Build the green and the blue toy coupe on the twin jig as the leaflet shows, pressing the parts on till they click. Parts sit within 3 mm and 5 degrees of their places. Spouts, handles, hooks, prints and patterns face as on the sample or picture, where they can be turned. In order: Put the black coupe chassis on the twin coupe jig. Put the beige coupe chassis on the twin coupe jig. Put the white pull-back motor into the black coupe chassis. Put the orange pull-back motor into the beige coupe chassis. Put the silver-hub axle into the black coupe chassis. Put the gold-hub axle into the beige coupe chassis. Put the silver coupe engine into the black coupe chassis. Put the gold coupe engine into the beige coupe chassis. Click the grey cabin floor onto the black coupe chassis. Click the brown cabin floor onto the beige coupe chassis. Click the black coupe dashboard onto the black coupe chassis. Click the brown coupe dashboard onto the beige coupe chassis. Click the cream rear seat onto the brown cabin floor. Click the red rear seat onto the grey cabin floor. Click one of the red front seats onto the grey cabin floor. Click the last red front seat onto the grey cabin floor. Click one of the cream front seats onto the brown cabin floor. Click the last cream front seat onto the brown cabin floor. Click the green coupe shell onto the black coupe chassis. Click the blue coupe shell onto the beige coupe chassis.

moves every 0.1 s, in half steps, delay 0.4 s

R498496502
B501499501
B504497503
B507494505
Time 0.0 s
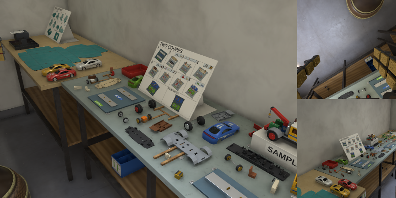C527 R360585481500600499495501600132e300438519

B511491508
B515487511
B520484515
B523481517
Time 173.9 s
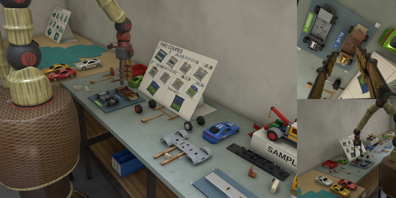C527 R474635573500600498531502595052e419488530

R448496514500430500500
R444498514498430502500
R444498514498430500500
R444498514498430500500
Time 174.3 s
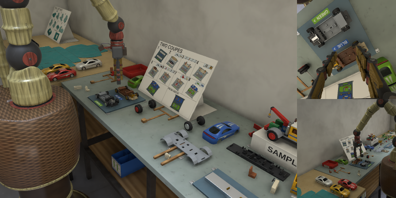C527 R465635576502600496482504598052e414487531

R446496514500430500500
R444498514500430500500
R446498514500430500500
R446498516500430500500
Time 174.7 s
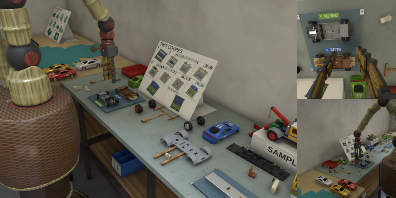C527 R454635580504600496438506578052e408485532

R446496516500432500500
R444496516500432498500
R444496516500430498500
R444498514500430498500
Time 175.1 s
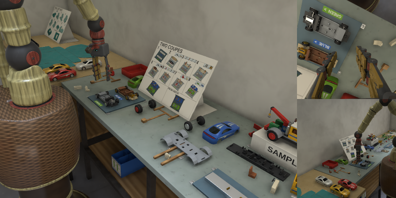C527 R445635583506600497411507545052e403484531

R446498514502430500500
R446498516502430500500
R446496514502430500500
R446496516502430500500
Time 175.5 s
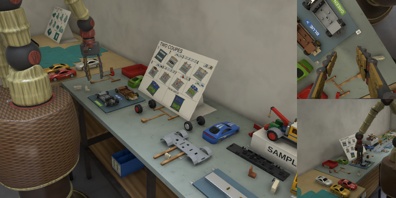C527 R434635587509600500400509498052e397483530

R448498512502430500500
R452498513502430500500
R458498511502430500500
R463496510502430500500
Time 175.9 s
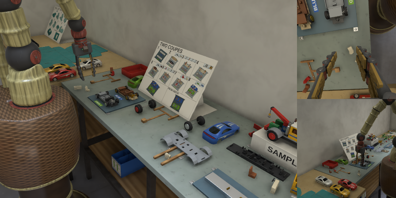C527 R421635591509599505417510446052e393482529

R469498508504428500500
R473500507504430500500
R479504504504434500500
R486516502502444502500
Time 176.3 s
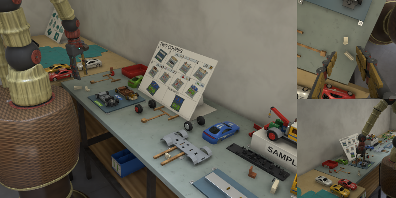C527 R412635594506599509452511413052e390481529

R490532501502456502500
R494538499502470500500
R496530498502482500500
R498514498502492500500
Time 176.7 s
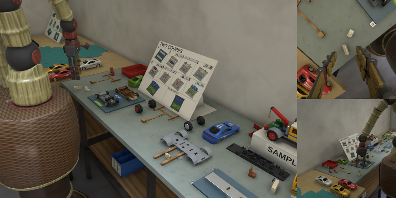C527 R407636596501599513497513401052e390481529

hold
hold
hold
R498500500500500500463
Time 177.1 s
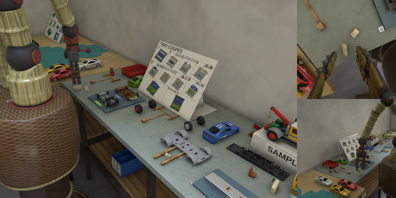C527 R406643596498599513516513402052e392485534

R498504500
R498510500500498500500
R498516500500498498500
R496518502500498498500
R496520502
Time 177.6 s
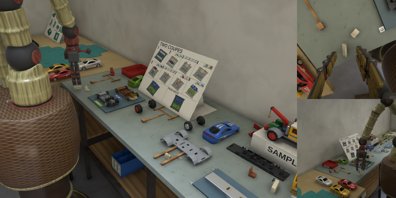C527 R406644596498599513516513402052e392485535

R498516502
R500516500
R500514500
R500516500
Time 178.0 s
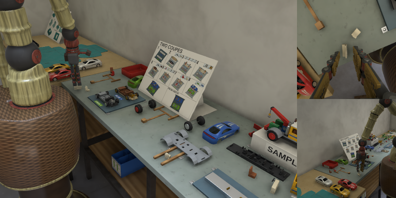C527 R405647597499599513517513402031e392487538

R500512500
R498508498
hold
hold
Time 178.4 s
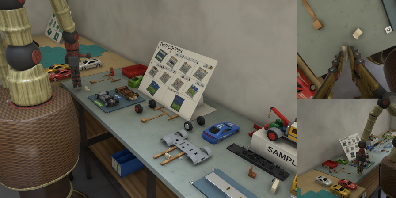C527 R405651597498599513517513402015e393489542

hold
hold
R500498498500498500485
hold
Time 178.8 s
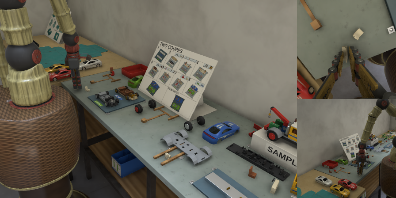C527 R405653597499599513517513402015e394491543

hold
R500496498
hold
hold
hold
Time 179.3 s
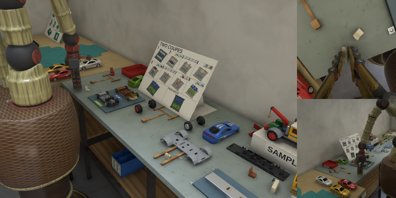C527 R405654598498599513518513403015e394491544

hold
hold
hold
hold
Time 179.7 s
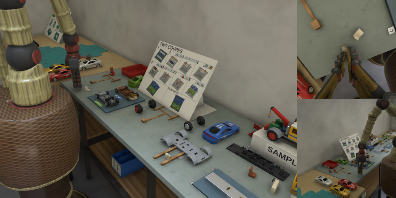C527 R405653598498599513518513403004e394491543

hold
R500490498
R500480498502502500500
R502456496502506500500
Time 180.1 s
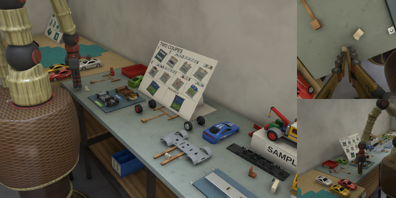C527 R405653598498599513518513403003e394491543

R505436494500512500500
R511420495500524500500
R517420494498538500500
R527438493498552500500
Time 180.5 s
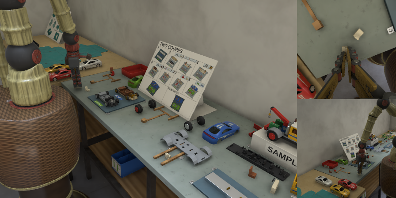C527 R405651598498599514517514402003e393490542

R537462490498560500500
R548484487498566500500
R556492488500568500500
R562496485500570498500
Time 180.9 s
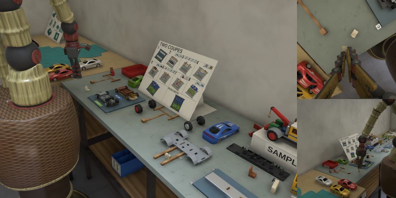C527 R408636597501599514498514401003e391483531

R569498482500570498500
R571498482498570498500
R573498482498570498500
R574496482500570498500
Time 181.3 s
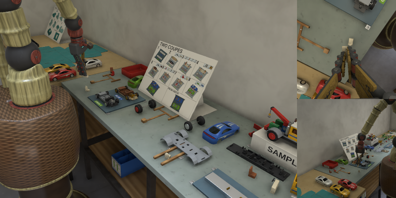C527 R416633595505599512460513409003e391481528

R574496482500570498500
R574496482500570498500
R574498482498570498500
R574496482498570498500
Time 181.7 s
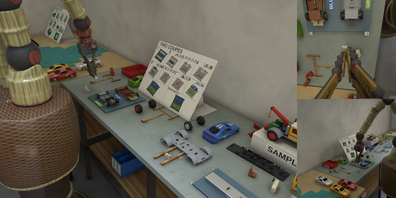C527 R430634592510599508422513439003e395482529

R573496482500570498500
R570496484500568498500
R566498483500568498500
R560496485498570498500
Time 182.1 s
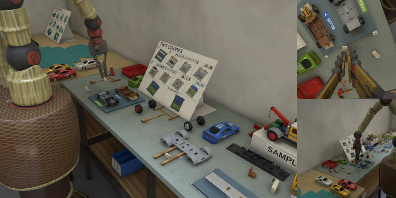C527 R447634589513599501402513488003e401483531

R552498486500570498500
R544504489500566498500
R533516490500560498500
R525530493500548498500
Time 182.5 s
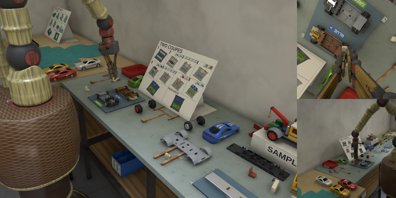C527 R461634585512599495407513535003e408486534

R515540494500536500500
R509534495500522500500
R504522496500510500500
R500506496500504498500
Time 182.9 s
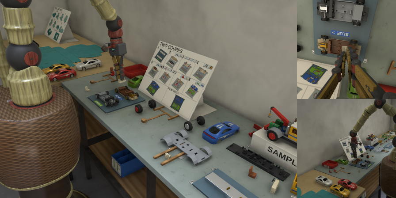C527 R470636584509599490432514572003e414489537

R498500496
R498496498
hold
hold
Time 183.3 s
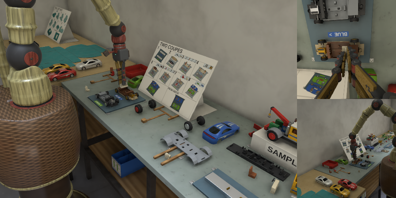C527 R471643583508599488442514580003e419493541

hold
hold
R500502498502498500500
R498506498
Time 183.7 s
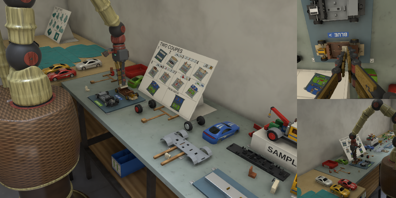C527 R471643583508599488443514581003e419494541

R498510498
R498508498502498500500
R498508498
R498506498
R498506500
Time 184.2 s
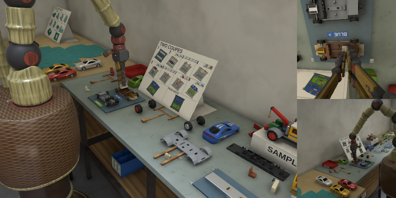C527 R471644583508599489442514580003e420494542

R498504500
R498504498
R500506498
R500506496
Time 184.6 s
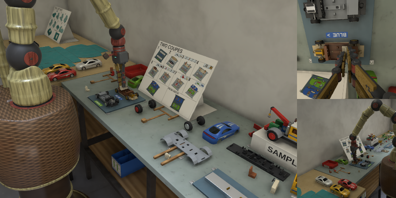C527 R471646583508599490441513580003e420495542

R500504496
hold
R500500498
hold
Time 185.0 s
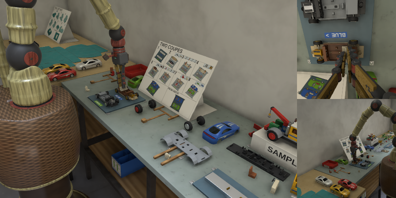C527 R471647584508599490441513580003e421496543

hold
R498504496
R498508496
R498512496
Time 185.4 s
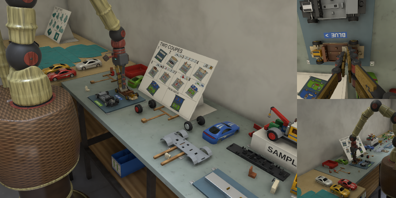C527 R471648584508599490441513580003e421496543

R498514496
R498514496
R498516496
R498512496
R498510496
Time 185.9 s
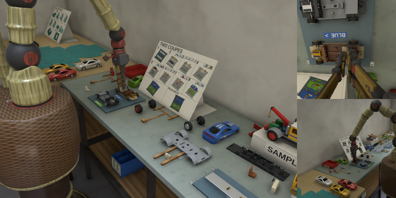C527 R471648584508599490441513580003e422496544

R498506496
R500500498
R500498498
R500496498
hold
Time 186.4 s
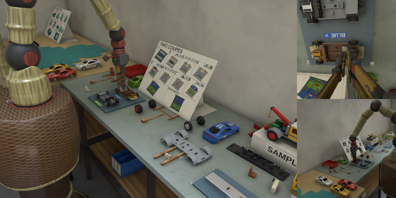C527 R471648584508599490441513580003e422497544

hold
R500496498500500500510
R500496498500500500507
hold
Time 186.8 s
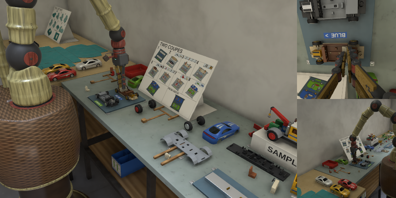C527 R471648584508599490441513580003e421496544

hold
hold
hold
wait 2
R498494496
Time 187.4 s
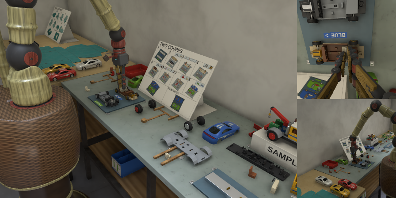C527 R471648584508599490441513580007e421496544

R498486496
R500468496
R505446493500498500500
R516436482500494500500
R530444463500488500500
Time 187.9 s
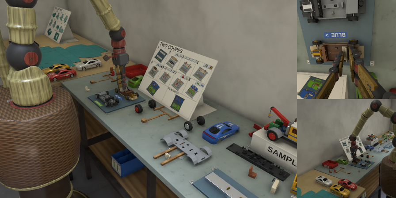C527 R471648584508599490441513580013e421496543

R553462442500480500500
R571482422500470500500
R587492407500460500500
R594496400498450500500
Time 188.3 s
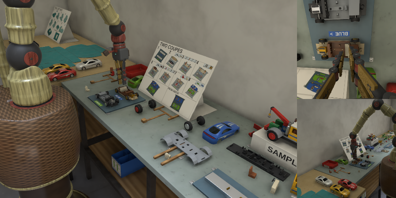C527 R472641583508599490441513579013e418492539

R596496396498446498500
R596498396498444498500
R597498394500442498500
R599498395500442498500
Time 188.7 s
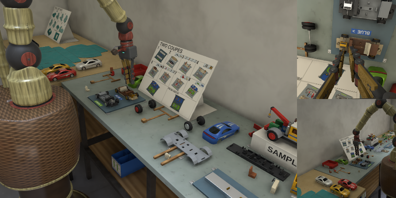C527 R485635568510599492426512566013e421489531

R599496395498442498500
R598496397498442496500
R598496399498442496500
R596498396500444498500
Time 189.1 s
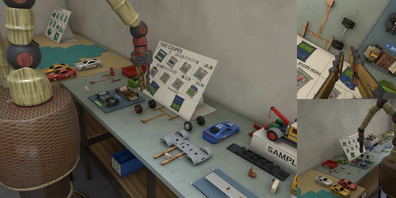C527 R504635548512599496406512533013e429490522

R594498398498448498500
R592498402498454496500
R580496415498462496500
R564496431500472498500
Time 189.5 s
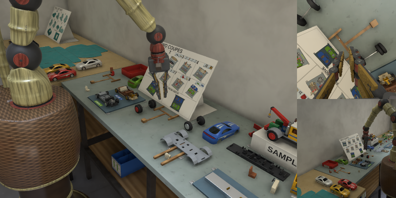C527 R524635527513599501401513494013e440493512

R543496455500482498500
R523496474498490498500
R509494491
R500494498498498498500
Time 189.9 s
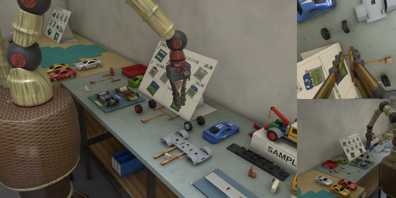C527 R542635507512599505408513463013e451500502

hold
R498498500
hold
hold
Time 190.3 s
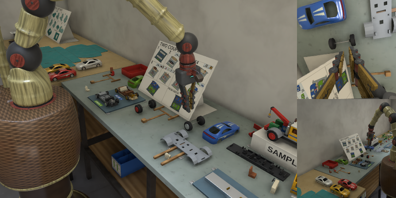C527 R549635500512599506412513455013e456503499

hold
R496496504
R493496505
hold
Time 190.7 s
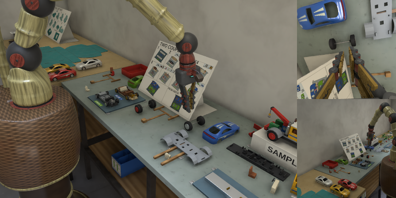C527 R549635500512599506412514454013e456503499

hold
hold
B500498500
B500491500
